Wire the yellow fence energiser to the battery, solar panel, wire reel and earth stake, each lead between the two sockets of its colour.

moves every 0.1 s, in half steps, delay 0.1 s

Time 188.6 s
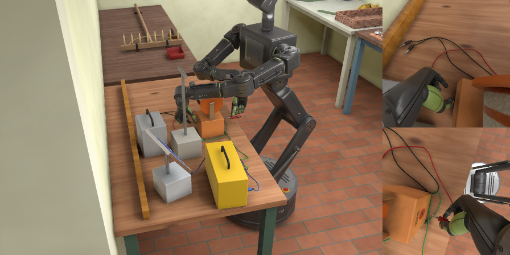C532 R548751679469555422493580559002t517535625i516558626m507546562r490543555l478542551e513713747 L495751670554584501566458438016t515475624i515432625m506456575r490460566l479461560e556687641

R496506500498500499500
hold
hold
hold
hold
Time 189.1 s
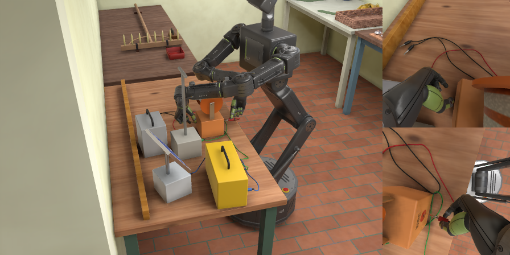C532 R547753679468554422494581558002t517535625i516558626m507546562r490543555l478542551e513714748 L495751670554584501566458438016t515475624i515432625m506456575r490460566l479461560e556687641

L502498501
hold
L502498501
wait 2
R490496498499494506500
R481494493498488513500 L502498501
R477496493498492510500 L506498496
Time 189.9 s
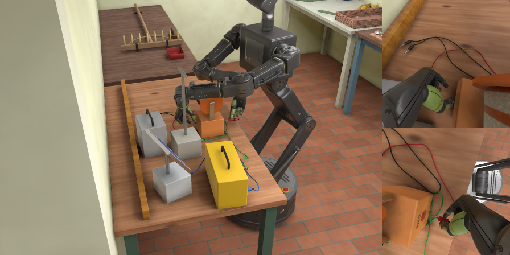C532 R546753678469553421491581558002t517535625i516558626m507546562r490543555l478542551e512713748 L495751670554584501566458438016t515475624i515432625m506456575r490460566l479461560e556687641

R477498493 L511498492
R478498496 L511498496
R477498498 L511498501
R477498498 L509498504
